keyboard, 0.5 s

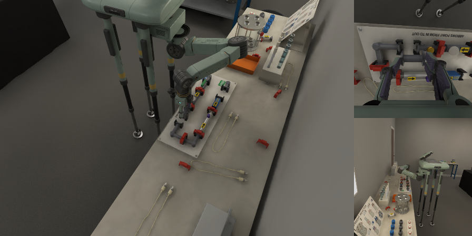R 33 952 750, 5 100 9, 44 -10 89, 58. Base. Camera 1080, 0 81 59, 100 1 0

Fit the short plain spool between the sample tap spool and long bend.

> a12 f21 s2 e2 x9
